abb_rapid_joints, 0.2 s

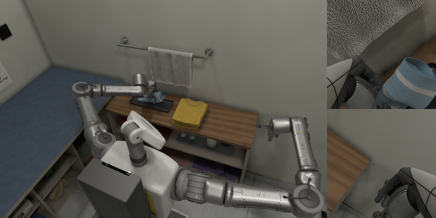R joints 33 88 -19 100 -99 67 -160, 585 -449 111, 0 0 -100, 100 2 0, 17, tips 16 34 134, 25 67 136, 7 67 135, -11 67 132. L joints 78 75 -84 110 58 -57 70, 704 332 57, 0 0 -100, -100 -6 0, 20, tips 15 -31 135, 25 -66 136, 7 -68 136, -11 -60 131. Torso joints 496. Base. Camera -397 -423 1161, 62 39 -68, 46 -89 -9
T_ROB_R: MoveAbsJ [32.8,88.4,-19.1,99.8,-99.1,66.5,-159.7], vmax, fine, tool0;
T_ROB_R: g_MoveTo 16.6;
T_ROB_R: Set_thumb [15.8,34.2,134.4];
T_ROB_R: Set_index [24.6,66.9,135.5];
T_ROB_R: Set_middle [6.8,67.2,135.5];
T_ROB_R: Set_ring [-11.2,66.8,131.6];
T_ROB_L: MoveAbsJ [78.2,75.3,-84.1,110.4,57.6,-56.5,69.5], vmax, fine, tool0;
T_ROB_L: g_MoveTo 19.9;
T_ROB_L: Set_thumb [15.2,-30.5,134.5];
T_ROB_L: Set_index [24.8,-65.8,136.1];
T_ROB_L: Set_middle [6.9,-67.6,136.1];
T_ROB_L: Set_ring [-11.3,-60.5,130.8];
Set_torso [496.4];
Set_base [0.0,0.0,0.0];

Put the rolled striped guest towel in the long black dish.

T_ROB_R: g_MoveTo 16.8;
T_ROB_R: Set_thumb [15.5,33.9,134.6];
T_ROB_R: Set_index [24.4,67.1,135.7];
T_ROB_R: Set_middle [6.8,67.1,135.5];
T_ROB_R: Set_ring [-11.1,66.6,131.7];
T_ROB_L: MoveAbsJ [76.5,75.2,-84.3,111.0,55.4,-55.9,71.0], vmax, fine, tool0;
T_ROB_L: g_MoveTo 5.3;
T_ROB_L: Set_thumb [16.2,-43.6,131.4];
T_ROB_L: Set_index [23.7,-58.0,133.8];
T_ROB_L: Set_middle [6.6,-62.9,134.4];
T_ROB_L: Set_ring [-11.3,-60.2,130.7];
